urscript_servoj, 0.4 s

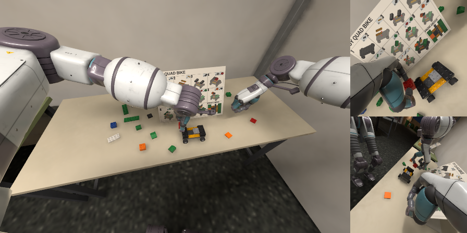R joints 117 59 -100 92 126 -70 -83, 682 -290 127, 0 0 -100, -27 96 0, 0, tips 22 51 131, 29 64 133, 9 55 82. L joints 120 30 -109 124 57 -88 104, 576 18 93, -21 11 -97, -97 -15 19, 14, tips 25 -34 134, 26 -80 136, 9 -56 79. Torso joints 417. Base. Head 6 51. Camera 219 8 604, 63 7 -77, 11 -99 0
servoj([2.0393, 1.0297, -1.7501, 1.6099, 2.1964, -1.2150, -1.4483]) # right
rq_move(255) # right
set_thumb([0.022, 0.051, 0.131]) # right
set_index([0.029, 0.064, 0.133]) # right
set_middle([0.009, 0.055, 0.082]) # right
servoj([2.1029, 0.5306, -1.8991, 2.1664, 0.9953, -1.5291, 1.8130]) # left
rq_move(226) # left
set_thumb([0.025, -0.034, 0.134]) # left
set_index([0.026, -0.080, 0.136]) # left
set_middle([0.009, -0.056, 0.079]) # left
set_torso([0.417])
set_base([0.000, 0.000, 0.0000])
set_head([0.1092, 0.8854])

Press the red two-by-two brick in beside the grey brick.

servoj([2.0390, 1.0288, -1.7505, 1.6115, 2.1953, -1.2127, -1.4468]) # right
set_thumb([0.023, 0.048, 0.132]) # right
set_index([0.030, 0.066, 0.134]) # right
set_middle([0.009, 0.055, 0.081]) # right
servoj([2.0788, 0.3704, -1.9124, 2.0703, 1.0512, -1.6054, 1.9744]) # left
rq_move(255) # left
set_thumb([0.026, -0.047, 0.128]) # left
set_index([0.028, -0.066, 0.129]) # left
set_torso([0.418])
set_base([0.000, 0.000, 0.0002])
